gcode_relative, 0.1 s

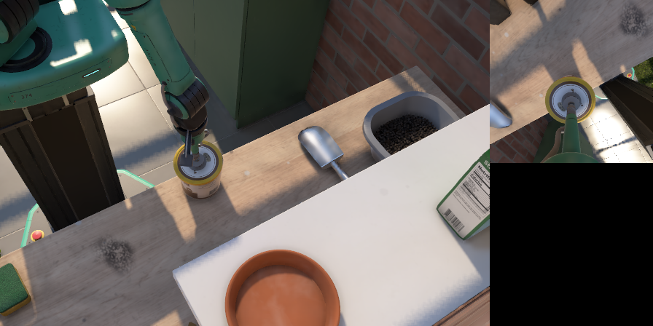R 334 255 119, -6 9 -99, -47 -88 -5, 0. Camera 891 -22 1112, -43 32 -85, 51 86 6

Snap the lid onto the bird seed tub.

G91 G1 X-2.0 Y2.5 Z-0.6
